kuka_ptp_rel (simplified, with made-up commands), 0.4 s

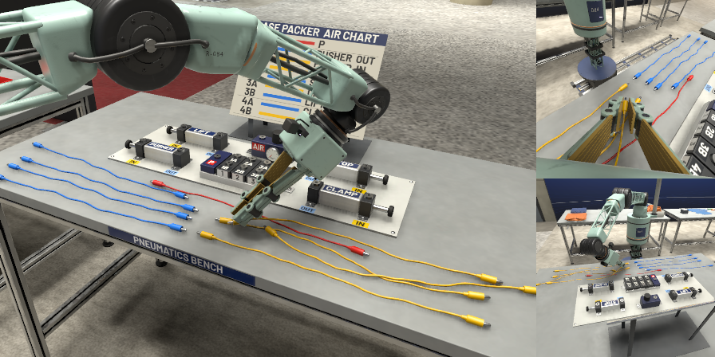R joints 31 78 37 14 107 18, 815 -377 47, -45 54 -71, 77 64 1, 12. Torso joints 167. Camera 128 -725 567, 80 34 -49, 41 -91 3

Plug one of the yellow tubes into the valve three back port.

PTP_REL {A1 -1.07, A2 -8.67, A3 11.04, A4 -1.70, A5 -12.17, A6 -10.37}
GRIP(0.0)
